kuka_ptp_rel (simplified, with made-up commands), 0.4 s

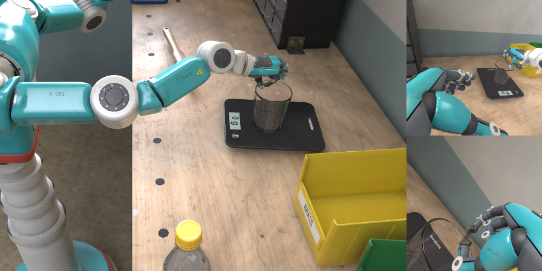R joints 89 10 -52 42 29 -44 30, 597 -89 132, 51 6 -86, 86 3 52, 14, tips 10 13 72, 11 44 73, 4 30 44, -7 28 39, -14 27 35. L joints 62 46 -5 105 87 -84 61, 380 148 221, 2 -87 -50, -100 -2 -1, 63, tips 10 8 81, 14 -69 82, 3 -70 83, -8 -70 80, -19 -69 68. Torso joints 305. Camera 302 -754 612, 16 72 -67, 98 -17 5

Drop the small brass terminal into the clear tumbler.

R: PTP_REL {A1 -1.06, A2 1.48, A3 0.03, A4 3.52, A5 -0.69, A6 -1.48, A7 1.25}
R: GRIP(0.0)
R: SET_thumb({thumb_x -1.7, thumb_y -0.2, thumb_z -0.2})
R: SET_ring({ring_x 0.3, ring_y 0.4, ring_z 1.7})
